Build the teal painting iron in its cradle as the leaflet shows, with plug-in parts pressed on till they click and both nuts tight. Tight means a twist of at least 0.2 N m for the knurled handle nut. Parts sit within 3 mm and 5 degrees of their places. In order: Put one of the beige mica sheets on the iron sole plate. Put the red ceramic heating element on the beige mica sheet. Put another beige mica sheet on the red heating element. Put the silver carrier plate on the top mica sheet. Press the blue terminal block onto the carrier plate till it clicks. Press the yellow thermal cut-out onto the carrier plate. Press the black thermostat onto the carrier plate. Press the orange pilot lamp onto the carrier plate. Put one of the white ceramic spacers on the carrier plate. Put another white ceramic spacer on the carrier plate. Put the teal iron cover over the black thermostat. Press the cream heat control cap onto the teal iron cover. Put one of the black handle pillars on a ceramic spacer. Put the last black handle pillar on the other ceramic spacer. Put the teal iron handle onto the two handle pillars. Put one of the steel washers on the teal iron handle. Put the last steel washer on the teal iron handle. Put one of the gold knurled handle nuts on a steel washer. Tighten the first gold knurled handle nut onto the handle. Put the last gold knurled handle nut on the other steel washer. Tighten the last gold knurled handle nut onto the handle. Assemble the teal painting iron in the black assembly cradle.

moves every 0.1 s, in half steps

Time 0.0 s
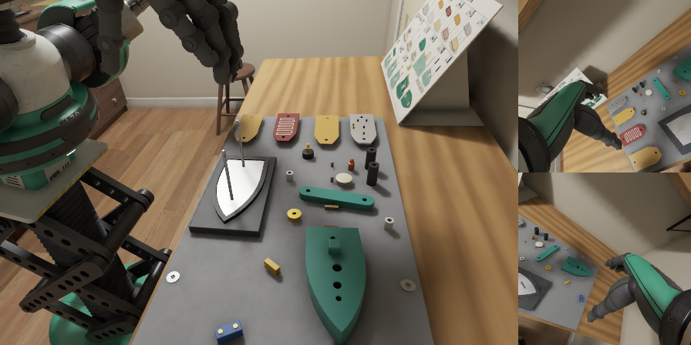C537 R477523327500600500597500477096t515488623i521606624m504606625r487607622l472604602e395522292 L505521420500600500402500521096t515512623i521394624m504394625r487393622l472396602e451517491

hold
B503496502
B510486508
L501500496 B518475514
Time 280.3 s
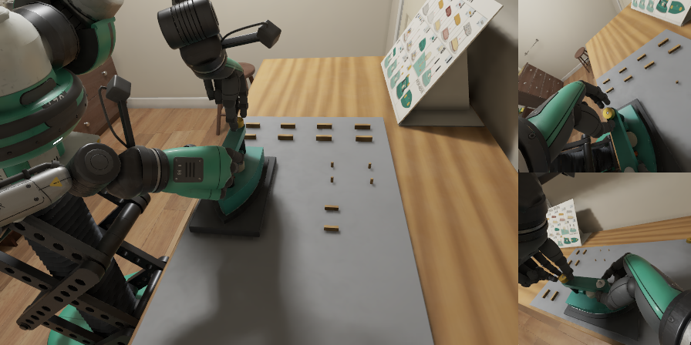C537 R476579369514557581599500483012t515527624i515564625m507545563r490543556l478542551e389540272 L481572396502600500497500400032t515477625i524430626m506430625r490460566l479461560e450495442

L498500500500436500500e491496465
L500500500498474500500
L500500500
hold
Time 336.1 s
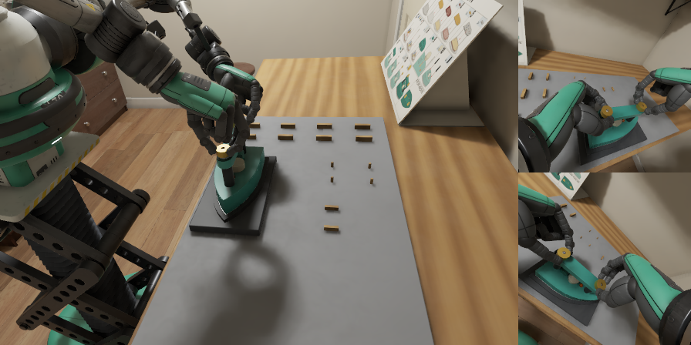C537 R476573371501600499599499490016t516531624i524564625m506561625r490543556l478542551e406478317 L482576397487557419401502517008t517469624i516438624m506455563r490457556l478458551e428534515

R502502501501612498500e586552522
R502502501501614498500e584552539
R502502501500614500500e583560544
R502502501500614502500e573560548
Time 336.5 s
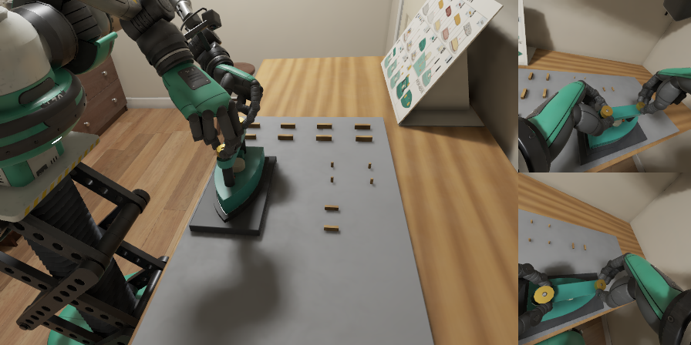C537 R476573371502600499562498421016t516531624i524563625m506561625r490543556l478542551e423488324 L482576397487557419401502517008t517469624i516438624m506455563r490457556l478458551e428533515

R504502501500616502500
R502502501500616500500m500495499e538532563
R502502501500612500500e526524555
R504502499502608500500
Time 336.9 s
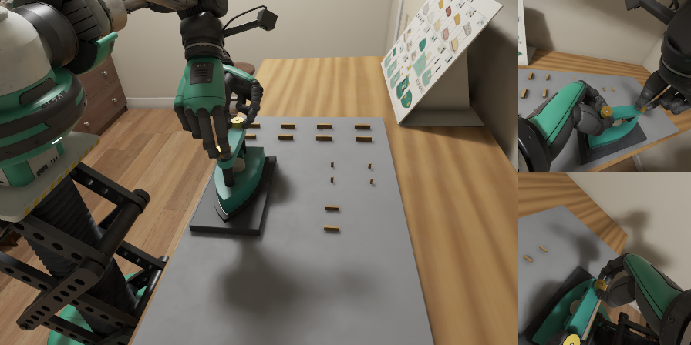C537 R477573371502600498484499401016t515531624i524563625m506561625r490543556l478542551e432496335 L482576397487557419402502517008t517469624i516438624m506455563r490457556l478458551e428534515

R504502499502586500500e509508537
R502502500502546501500
R502500500
Rt502511497i499494498m500496498
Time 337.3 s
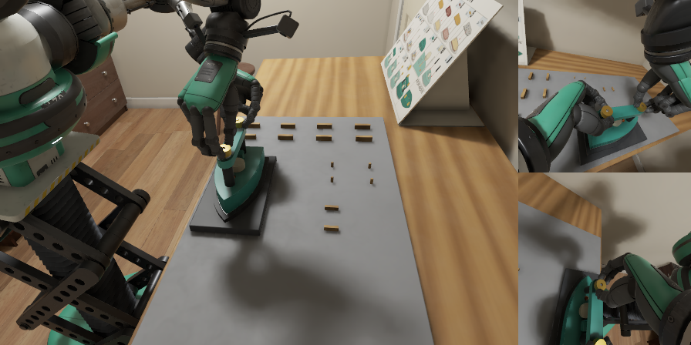C537 R477573371501600499447499415016t515531624i524563625m506561625r490543556l478542551e433497339 L482576397487557419401502517008t517470624i516438624m506455563r490457556l478458551e428534515

R501502498500500500500t502509498i499495499m500498499
R502502500
Rt502510497m500497499 Lt500481493
Rt501505498i499497499m500498499
Rt500501500i500499500m500499500
Rt500499500i500501500m500501500
Rt500499500i500502500m500502500
Rt500498500i500503500m500503500
Rt500497500i500503500m500503500
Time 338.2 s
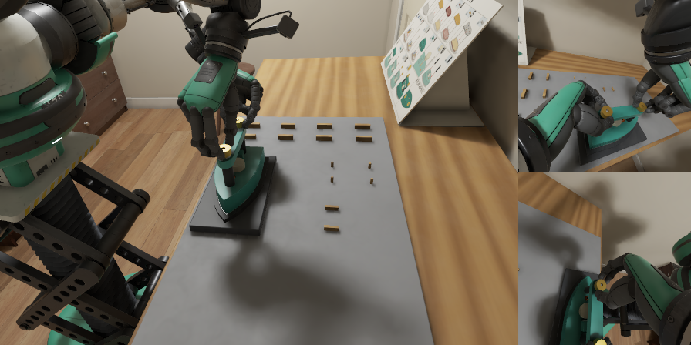C537 R477573371501600499447499415021t515528624i524565625m507563625r490543556l478542551e433497340 L482576397487557419401501517008t516470623i516438624m506455563r490457556l478458551e428534515

R502500500t500494500i500505500m500507500r500499502l500499501
Rt500495500r500498506l501497503
Rt500497500r500498504l501498506
Rr500497504l501499504
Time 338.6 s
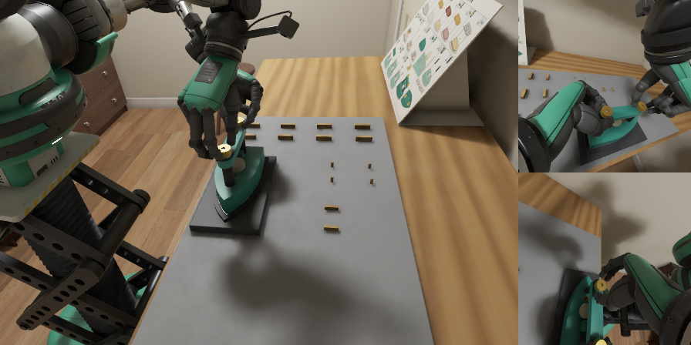C537 R477573371501600499447499415032t515523624i524570625m507570625r490541560l478540554e433497339 L482576397487557419401501517008t516470623i516438624m506455563r490457556l478458551e428534515

R502500500500480500500r500498504l500500502
R502500500498436500500l500500502e482474494
R500500500498402500500
R498498500499388502500r500500502
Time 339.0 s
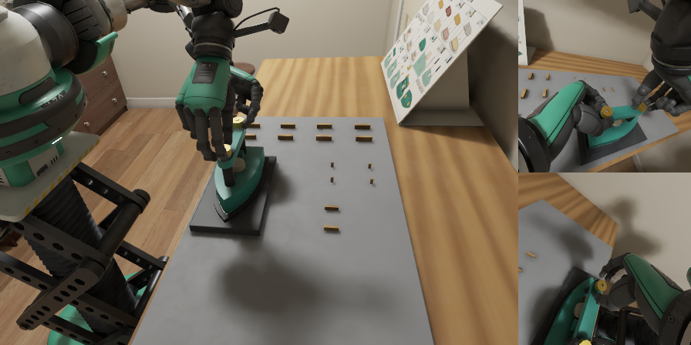C537 R477573371501600499484499401032t515523624i524570625m507570625r490539564l478540557e430493338 L482576397487557419401501517008t516470623i516438624m506455563r490457556l478458551e428533515

R500498498499386502500l500500502e475484432
R501500498499386502500r500501501e483508405
R501500498500386500500r500501501
R501500498500386500500
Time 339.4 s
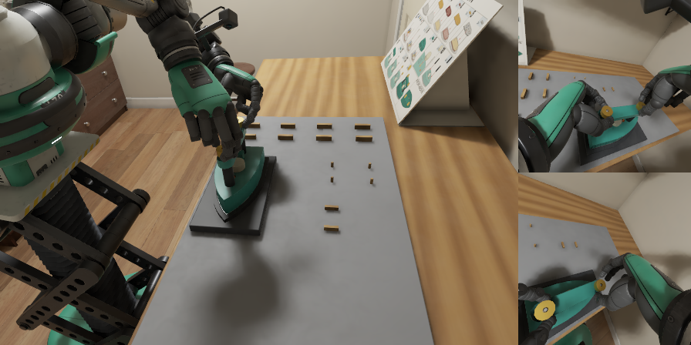C537 R477573371501600499562499421032t515523624i524570625m507570625r490540565l478540559e425493320 L482576397487557419401501517008t516470623i516438624m506455563r490457556l478458551e428533515

R500500500498386500500l501499501
R502502500499388502500e449522399
R501502498500388502500
R501500498500390502500e447544408
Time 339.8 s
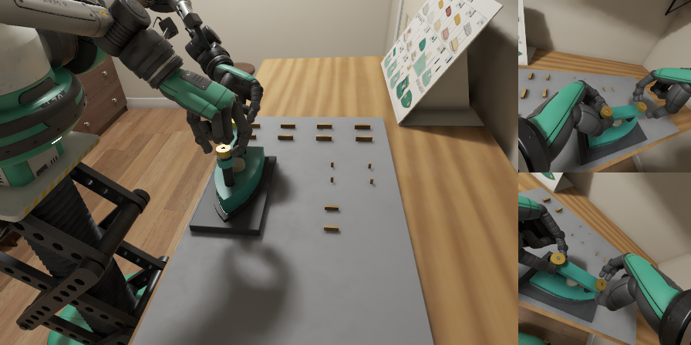C537 R476573371501600498600499492032t515523624i524570625m507570625r490540566l479539560e416497300 L482576397487557419401501517008t516470623i516438624m506455563r490457556l478458551e428533515

R503500497500394502500
R503502497500404502500
R506502499502412501500e482544459
R506500499502416501500e499558469
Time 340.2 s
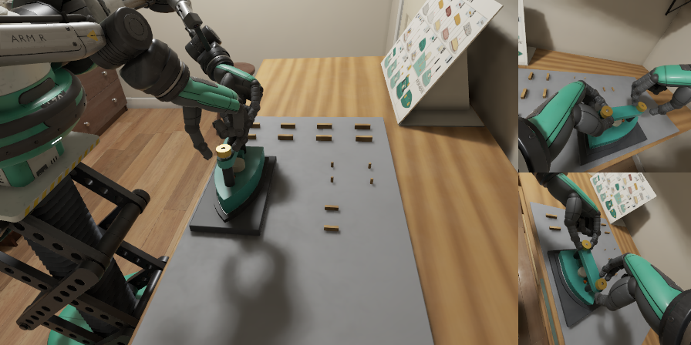C537 R476573370501600498581500559032t515523624i524570625m507570625r490540566l479539560e409507288 L482576397487557419401501517008t516470623i516438624m506455563r490457556l478458551e428533515

R506500501502414501500e519584477
R504502499501412504500e534602486 Le502502500
R504502499499402504500e547596507
R504502499499392504500
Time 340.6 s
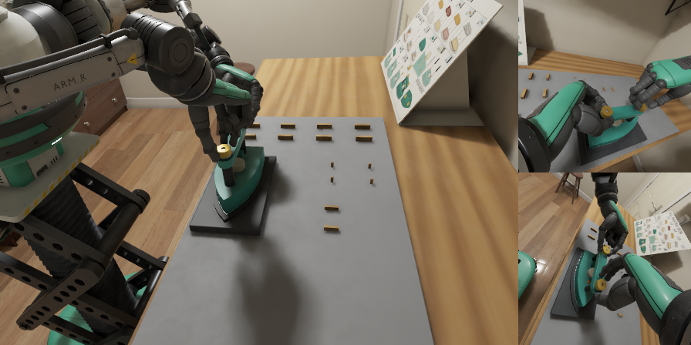C537 R476573370502600498530502595032t515523624i524570625m507570625r490540566l479539560e415525285 L482576397487557419401501517008t516470623i516438624m506455563r490457556l478458551e428533515

R504500501501386504500
R503500503501384506500e572522569
R501500504499384506500
R503500503499384504500e567496591
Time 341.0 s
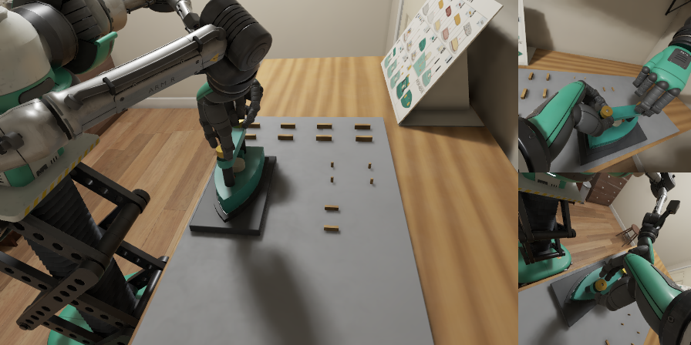C537 R477573370502600499450502587032t515523624i524570625m507570625r490540566l479539560e429531298 L482576397487557419401501517008t516470623i516438624m506455563r490457556l478458551e428533515

R503502503499386502500
R501500504497386503500e552486596
R501502504495386503500e539468593
R501502504495386503500e524436589
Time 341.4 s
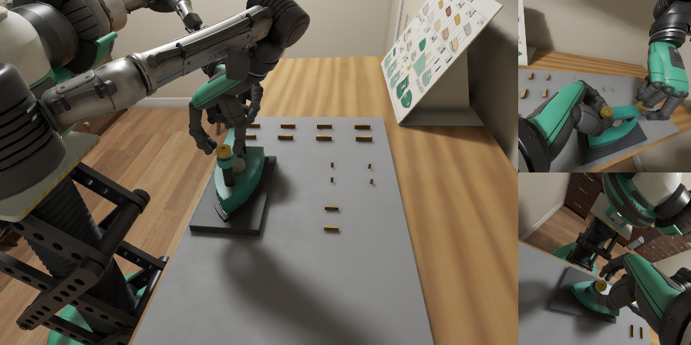C537 R477573370502600500403502523032t515523624i524570625m507570625r490540566l479539560e439528316 L482576397487557419401501517008t516470623i516438624m506455563r490457556l478458551e428533515

R501502504497386503500e508414583
R500500502496392501500e499422570 Lt500482494i502514496
R502498500496430501500
Re498482519
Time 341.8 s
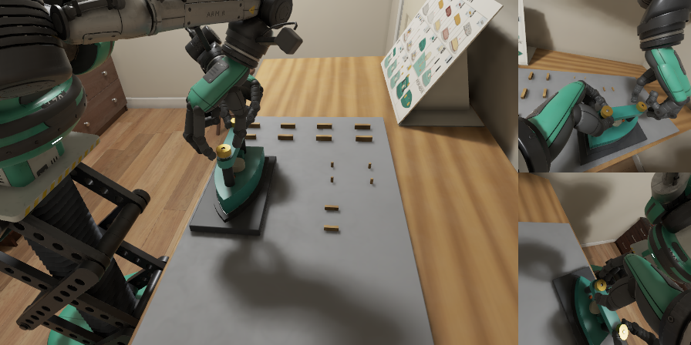C537 R477573371501600499411501454032t515523624i524570625m507570625r490540566l479539560e440515329 L482576397487557419401501517008t517470623i517437624m506455563r490457556l478458551e428533515

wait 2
Lt499483494i500514495
hold
Lt499483495i501513496
hold
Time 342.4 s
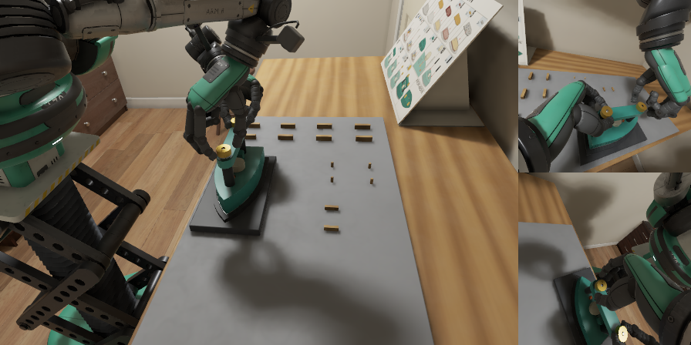C537 R477573371501600499412500453032t515523624i524570625m507570625r490540566l479539560e440514330 L482576397487557419401501517009t516470624i516438624m507455563r490457556l478458551e428533515

Rt500503500i500497500m500497500 Lt501482494i502514495
Rt500505500i500495500m500495500
Rt500505500m500495500
Rt500505500i500495500m500495500 Lt500480493i502516495
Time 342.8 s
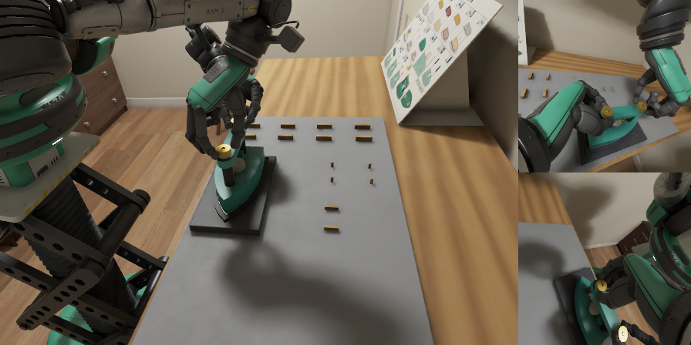C537 R477573371501600499412500453023t515528624i524566625m506566625r490540566l479539560e440514330 L482576397487557419401501517008t517470624i517438624m507455563r490457556l478458551e428533515

Rt500504500i500495500m500495500 Lt500478492i502518494
Rt500504500i500495500m500495500 Lt500477491i502519493
R502500500500506500500t500500499i500499500m500499500 Lt500477492
R502500500500544500500t500505498i499498499m500497498l500500499 Lt500478492
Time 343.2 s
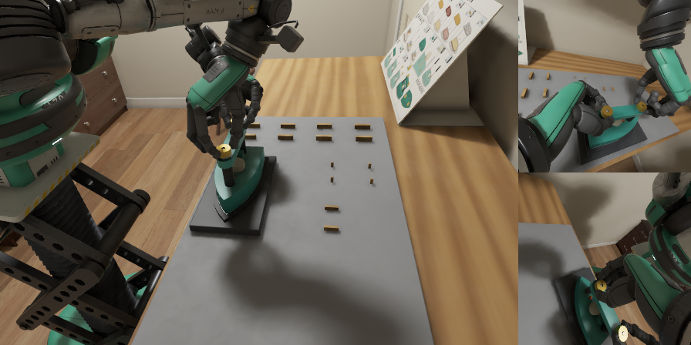C537 R477573371501600498410500457019t515529624i524563626m507564626r490540566l479539560e440514330 L482576397487557419401501517008t517469623i517437624m507455563r490457556l478458551e428534515

R502502500502588500500t501511497i499496498m499495497r500500497l500500497e496510468
R503502497502610500500t501512497i499494498m499494497l501500497 Lt500479492i502518493
R501500498501614498500t502513497i499493498r500500497e478496433
R501500498501614498500m500494498r500500497l501501497 Lt500480493i501517494
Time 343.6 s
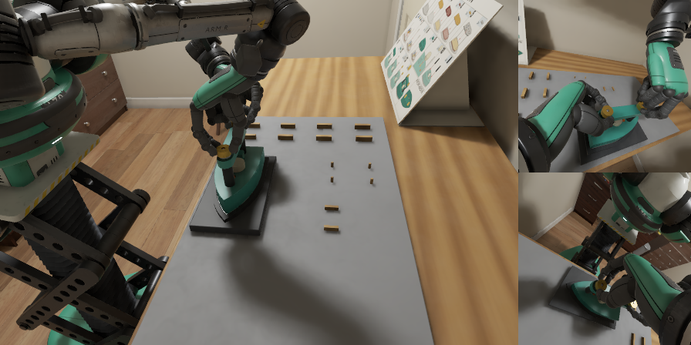C537 R477573371501600497405502533016t514531624i524563625m506562625r490540563l479539557e438515320 L482576397487557419401501517008t517470623i518438624m507455563r490457556l478458551e428533515

R501500498504614499500i498493498e461522400
R501500498504614499500r500500497 Lt500479493i501518494
R500500498504614499500r500500497l500500498
R500500498501614498500e428482417
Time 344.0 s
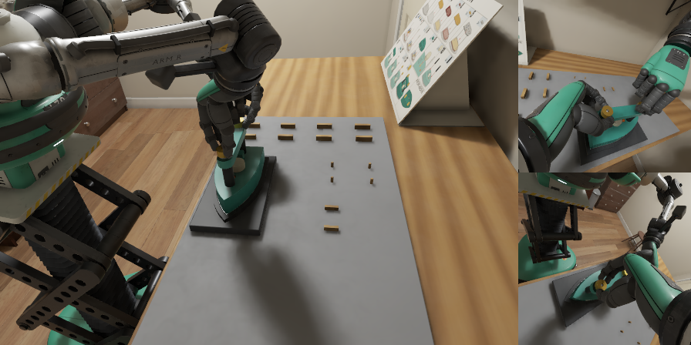C537 R477573370500600498459502591016t515531624i524563625m506563625r490540559l479540554e428517301 L482576397487557419401501517008t517470624i517438624m507455563r490457556l478458551e428534515

R500502498501616498500r500501497l500500498e424466432
R500500498501616496500 Lt500481494i501517494
R500502498503612495500e429438472 Li501517494
R500502498503602497500r499501499l500501499 Lt500482494i501516494
